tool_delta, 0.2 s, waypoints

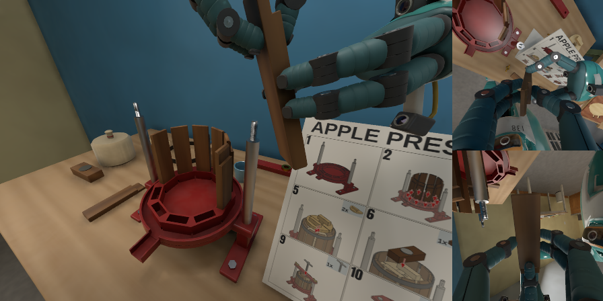R 55 21 155, -95 30 -10, 7 -11 -99, 31, tips 0 -23 144, 12 25 146, -12 25 146. L 31 -25 158, 30 95 -8, 95 -29 7, 7, tips 0 12 145, 12 -13 146, -12 -13 146. Base. Head 0 28. Camera 344, 0 47 88, 100 0 0

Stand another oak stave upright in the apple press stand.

R500500501500500500485t500529486i500474491m500475491 L500499500500500500493t500469481i500524488m500522489 B501516486
